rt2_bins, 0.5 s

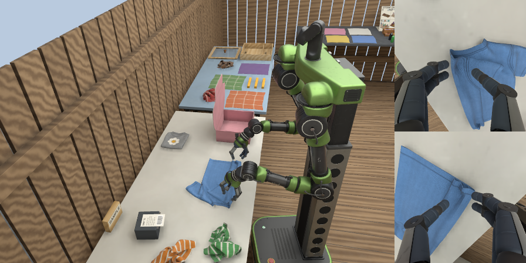R 334 -195 73, 17 -4 -98, -93 -35 -14, 42, tips 0 -30 146, 12 29 147, -12 29 147. L 415 123 73, 17 -4 -98, 81 -56 17, 42, tips 0 30 145, 12 -29 147, -12 -29 147. Base. Camera 502 1297 1299, 4 -82 -56, -100 0 -7

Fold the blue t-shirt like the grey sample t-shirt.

0 151 121 137 129 133 122 175 128 129 128 128 127 128 128 127 128 152 114 137 129 133 128 174 128 128 128 128 129 128 128 129 128 128 128 128
